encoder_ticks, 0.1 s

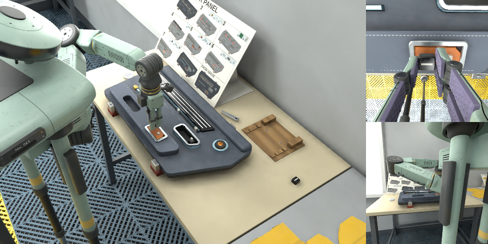R joints -52 106 65 139 60 93 -73, 481 -109 943, 0 0 -100, -33 -95 0, 23. Torso joints 618. Base. Camera -243 -817 1903, 57 45 -69, 62 -79 0
1454,3258,2785,3633,2734,3106,1223,23,618,0,0,2048

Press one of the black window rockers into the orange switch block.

1454,3256,2793,3638,2741,3101,1220,13,618,0,0,2048
